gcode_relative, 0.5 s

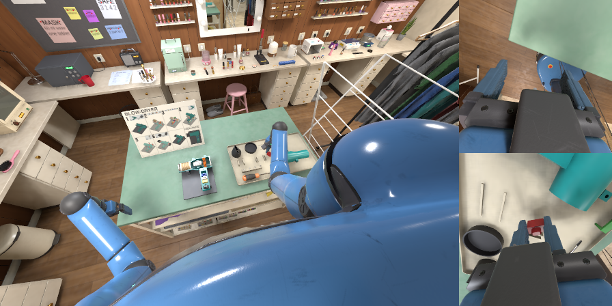R 483 -499 45, 0 0 -100, -93 -38 0, 29. L 441 370 121, 0 0 -100, 1 -100 0, 94. Base. Camera 95 -31 860, 50 -23 -83, -42 -91 0

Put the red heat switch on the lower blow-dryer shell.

T1 G91 G1 X11.3 Y105.5 Z32.5 A-0.3 B-0.1 C13.6 S0.0
